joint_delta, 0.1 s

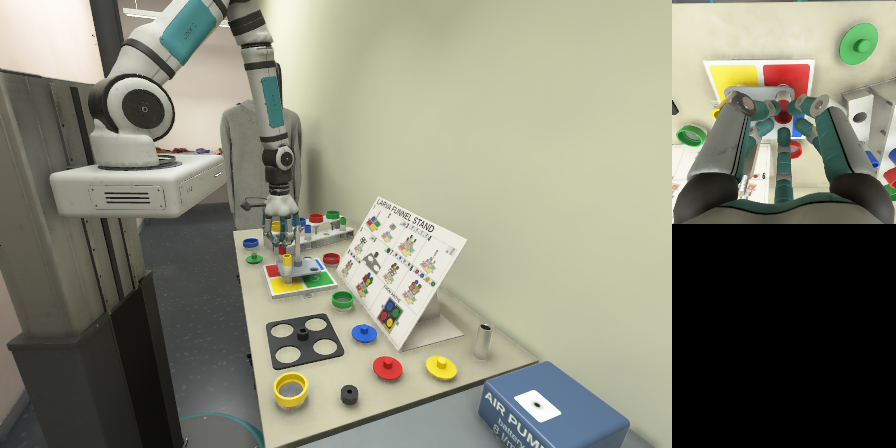R joints -45 33 136 1 11 -8, 304 243 115, 0 0 -100, 62 79 0, 27, tips 0 -20 146, 19 -6 146, 13 18 145, -13 18 147, -20 -7 145. Torso joints 865. Base. Camera 406 -648 473, 7 94 -32, 100 -7 2

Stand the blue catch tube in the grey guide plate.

R477454504498544525506t500497500i504499500m502502501r499502500l497499501 B500500500
